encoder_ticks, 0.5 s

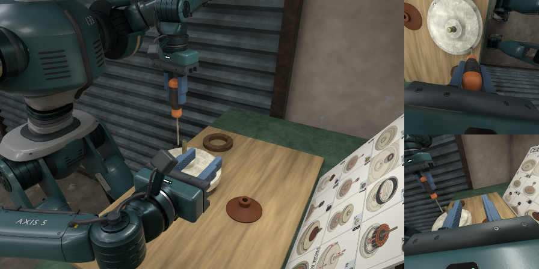R joints 55 39 -56 72 -29 65 -88, 541 -91 1022, -1 100 0, 100 1 0, 44. L joints 120 35 -105 120 -67 81 -16, 350 99 1036, 0 0 -100, -99 12 0, 29. Torso joints 384. Base. Camera 759 -464 1318, -44 75 -49, 86 51 0
2677,2489,1415,2871,1716,2791,1042,44,3409,2442,854,3415,1282,2966,1863,29,384,0,0,2048

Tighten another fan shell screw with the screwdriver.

2678,2488,1415,2870,1716,2792,1043,44,3339,2451,927,3418,1233,3020,1115,0,383,0,0,2048
